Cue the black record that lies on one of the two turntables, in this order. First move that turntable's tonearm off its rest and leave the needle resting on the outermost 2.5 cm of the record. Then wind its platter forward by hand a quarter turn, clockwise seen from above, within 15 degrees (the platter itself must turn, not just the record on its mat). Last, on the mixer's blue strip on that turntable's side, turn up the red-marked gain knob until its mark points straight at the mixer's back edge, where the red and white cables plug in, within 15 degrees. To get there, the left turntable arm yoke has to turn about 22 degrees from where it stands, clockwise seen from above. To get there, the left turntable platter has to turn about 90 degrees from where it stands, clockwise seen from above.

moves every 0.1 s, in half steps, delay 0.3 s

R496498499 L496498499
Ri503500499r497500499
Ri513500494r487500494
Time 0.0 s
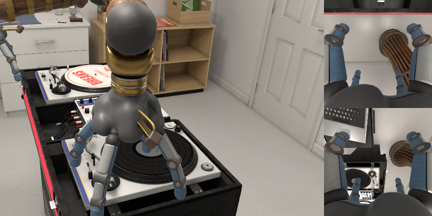C527 R493604384500600500406500533195t500390679i609500679m500609679r391500679e465532484 L360621538500600500594500467195t500610679i610500679m500390679r390500679e360592443

Ri523500489r477500489
Ri526500486r474500486
Ri523500486r477500486
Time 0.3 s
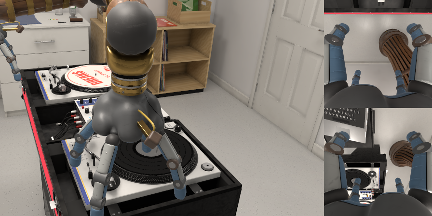C527 R493604384500600500406500533195t500390679i611500679m500609679r389500679e465532484 L360621538500600500594500467195t500610679i610500679m500390679r390500679e360592443

Ri516500488r484500488
hold
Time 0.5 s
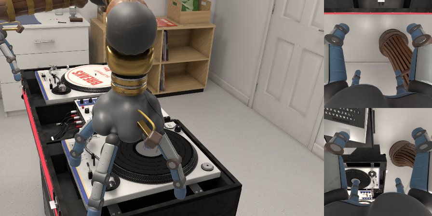C527 R493604384500600500406500533195t500390679i625500672m500609679r375500672e465532484 L360621538500600500594500467195t500610679i610500679m500390679r390500679e360591443

hold
Ri502500498r498500498
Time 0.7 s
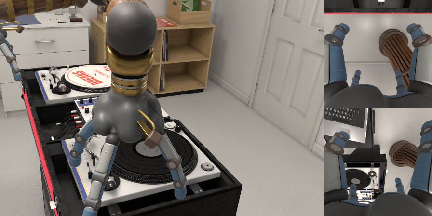C527 R493604384500600500406500533195t500390679i639500663m500609679r361500663e465532484 L360621538500600500594500467195t500610679i610500679m500390679r390500679e360591443

Re501494496
Re497476497
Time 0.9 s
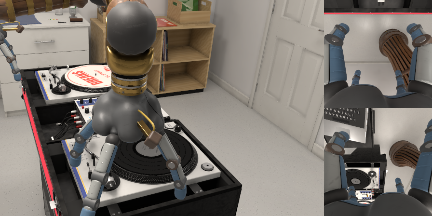C527 R493604384500600500406500533195t500390679i644500659m500609679r356500659e465532484 L360621538500600500594500467195t500610679i610500679m500390679r390500679e360591443

Re495466495
Re493462496
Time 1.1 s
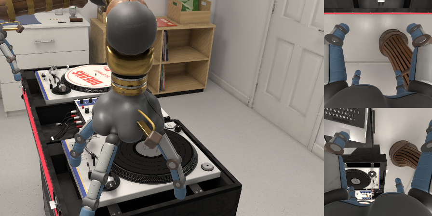C527 R493604384500600500406500533195t500390679i645500658m500609679r355500658e465532484 L360621538500600500594500466195t500610679i610500679m500390679r390500679e360591443

Rt500502500m500499500e493462496
R494500507t500508500m500493500
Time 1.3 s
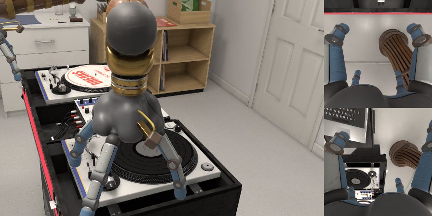C527 R493604384500600500406500533195t500390679i646500658m500609679r354500658e465530484 L360621538500600500594500466195t500610679i610500679m500390679r390500679e360591443

R491504518t500512500m500488500
R484512539500498500500t500511500m500489500
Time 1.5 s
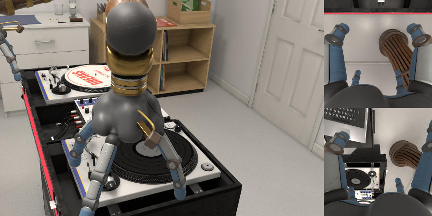C527 R493604384500600500406500533195t500390679i646500658m500609679r354500658e464525483 L360621538500600500594500466195t500610679i610500679m500390679r390500679e360592443

R477518560t500508500m500489500
R468522578500498500500t500506500m500489500
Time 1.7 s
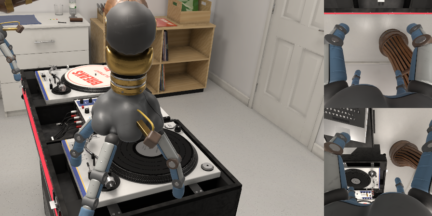C527 R492605385500600500406500533190t500395679i646500658m500605679r354500658e463522484 L360621538500600500594500466195t500610679i610500679m500390679r390500679e360591443

R465524588500496500500t500505500m500489500
R464526592500496500500t500505500m500489500
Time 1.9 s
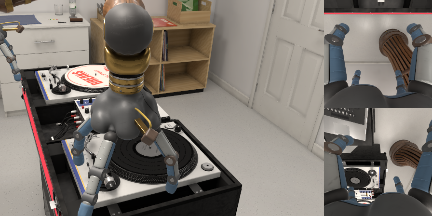C527 R491607391500600500405500533175t500403679i646500657m500597679r354500658e460523487 L360621538500600500594500466195t500610679i610500679m500390679r390500679e360592443

R464528594500496500500t500507500m500489500
R464530594502496500500t500507500m500489500
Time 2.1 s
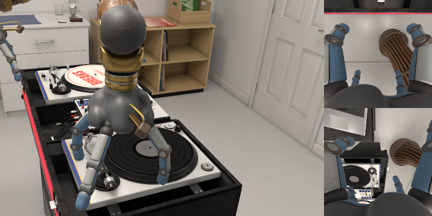C527 R487609400500600500405500532164t500407679i646500657m500591679r354500658e455524495 L360621538500600500594500466195t500610679i610500679m500390679r390500679e360592443

R464530594502496500500t500508500m500489500
R464528592500496500500t500508500m500489500
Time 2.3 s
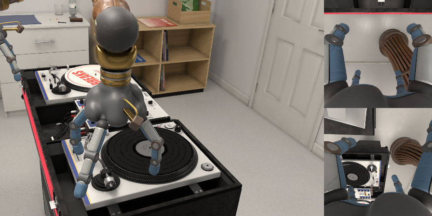C527 R483613411500600500405500530155t500410679i646500657m500584679r354500658e447525504 L360621538500600500594500466195t500610679i610500679m500390679r390500679e360592443

R464528594500496500500t500508500m500489500
R464528594502496500500t500508500m500488500e408494547
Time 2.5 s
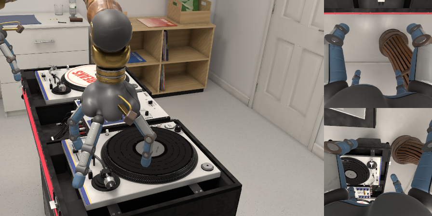C527 R480616422500600500404500529144t500415679i646500657m500578679r354500658e438527512 L360621538500600500594500466195t500610679i610500679m500390679r390500679e360592443

R464528594502496500500t500508500m500488500e411486535
R464528594502496500500t500508500m500488500e404500538
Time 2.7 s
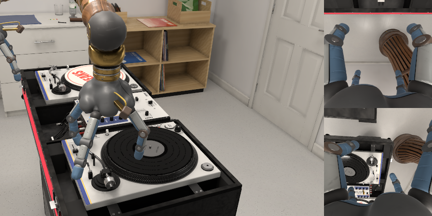C527 R477619430500600499404501528135t500418679i646500658m500573679r354500658e427528519 L360621538500600500594500466195t500610679i610500679m500390679r390500679e360592442

R464528594502496500500t500510500m500487500
R464528594502496500500t500511500m500487500
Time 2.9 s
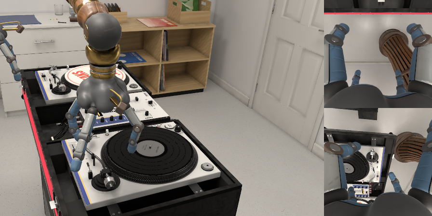C527 R472623443500600500404500526121t500424679i646500658m500565679r354500658e416528525 L360621538500600500594500466195t500610679i610500679m500390679r390500679e360592442

R464528594500496500500t500512500m500487500
R466528594500496500500t500512500m500487500
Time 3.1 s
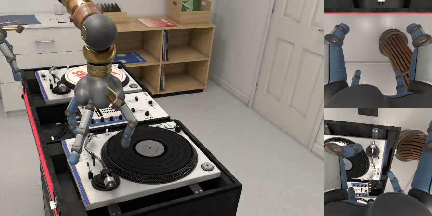C527 R468626454500600500403500525109t500429679i646500658m500558679r354500658e405528529 L360621538500600500594500466195t500610679i610500679m500390679r390500679e360592442

R464528592502496500500t500513500m500487500e419490508
R464528592502496499500t500513499m500487499e425482502
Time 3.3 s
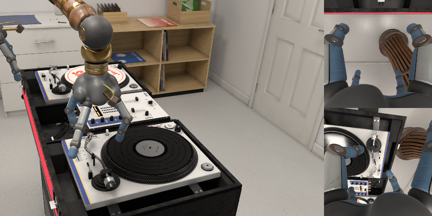C527 R465630464500600500403500524094t500436679i646500657m500550679r354500658e394529532 L360621538500600500594500466195t500610679i610500679m500390679r390500679e360592442

R466530593502496499500t500513499m500487499e436486498
R466536584t500513500m500494500e449484497
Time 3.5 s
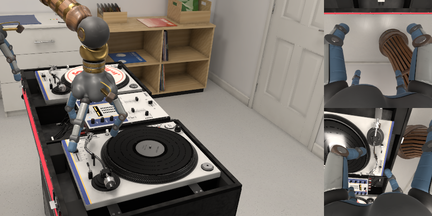C527 R462632473500600499403500523083t500442679i646500657m500545679r354500658e383531534 L360621538500600500594500466195t500610679i610500679m500390679r390500679e360592442

R471542575t500511500m500495500e466492497
R476546564502498500500t500511500m500497500e484494498
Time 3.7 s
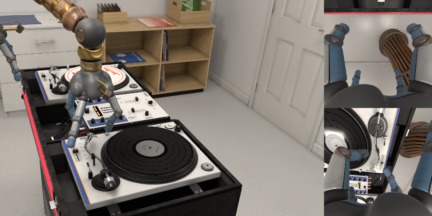C527 R457637486500600500402500521063t500452679i646500658m500535679r354500658e375529534 L360621538500600500594500466195t500610679i610500679m500390679r390500679e360592442

R478548554t500504500m500496499e494494499
R484536539t500510495i496500503m500483492r504500503e498496500
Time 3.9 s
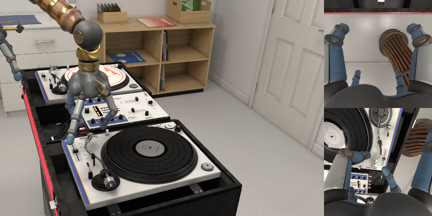C527 R454641495500600500402500520051t500460679i646500658m500531679r354500657e369527534 L360621538500600500594500466195t500610679i610500679m500390679r390500679e360591442

R488522524t500503500i501500500m500499500r499500500
R491510510t500503501
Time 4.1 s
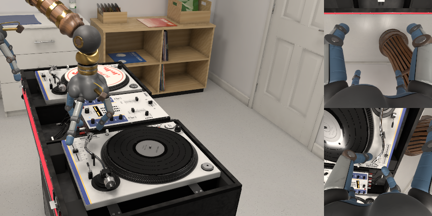C527 R452647502500600500402500519043t500466679i646500658m500529679r354500657e366526534 L360621538500600500594500466195t500610679i610500679m500390679r390500679e360592442

R496502501m500508504
Rt500502499i501500500m500498499r499500500
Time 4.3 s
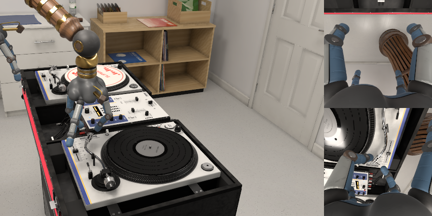C527 R450651506500600500402500519031t500470677i644500659m500521676r356500659e366526533 L360621538500600500594500466195t500610679i610500679m500390679r390500679e360592442

Rt500501500m500502500
Rt500501500
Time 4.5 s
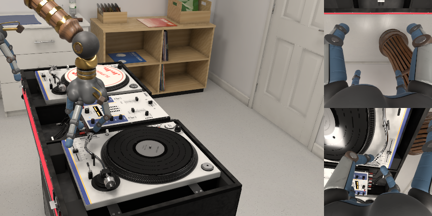C527 R450652507500600500402500519033t500471678i645500658m500523677r355500658e365526534 L360621538500600500594500466195t500610679i610500679m500390679r390500679e360592442

hold
R497496497i502500498m500502501r498500498
